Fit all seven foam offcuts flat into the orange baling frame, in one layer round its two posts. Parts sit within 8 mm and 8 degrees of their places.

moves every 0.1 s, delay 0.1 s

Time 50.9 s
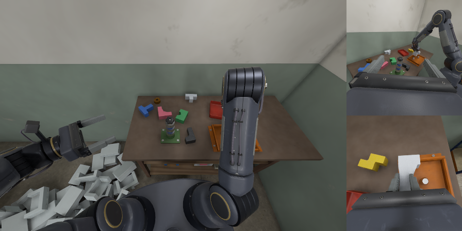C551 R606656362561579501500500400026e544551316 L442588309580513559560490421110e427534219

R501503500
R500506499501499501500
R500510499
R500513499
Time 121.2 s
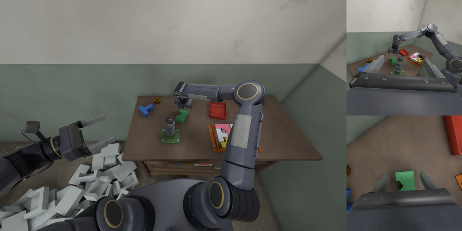C551 R517659395514594531591500458085e565574331 L443588309580513559560490421110e427534219

R502523501
R501522500
R500516499
R500510499
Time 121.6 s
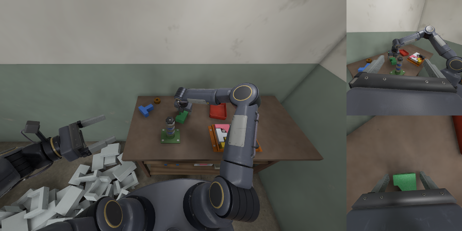C551 R517668395515594531591500458085e565578333 L443588309580513559560490421110e427534219

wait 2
R500499499
R500499499500500500460
R500499499500500500460
R500499499500500500460
hold
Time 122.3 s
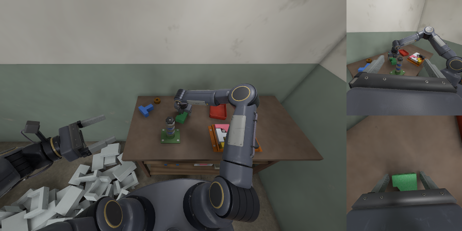C551 R517670395515594531591500458085e564579334 L443588309580513559560490421110e427534219

hold
R501499500500500500468
hold
hold
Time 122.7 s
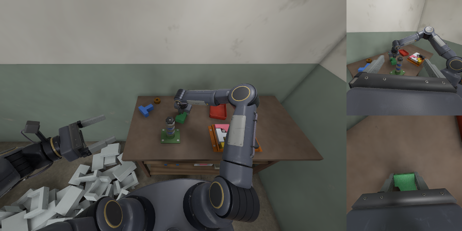C551 R517670395515594531591500458048e564579334 L443588309580513559560490421110e427534219

R500500499
hold
R501497499500500500497
R502490498
R510483494500499500500
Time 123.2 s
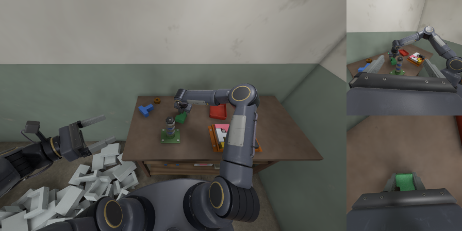C551 R518669395515594531591500458043e564579334 L443588309580513559560490421110e427534219

R523479488499497501500
R537479483498495501500e536482476
R545480479498493501500e540481470
R549483477498493501500e539481466
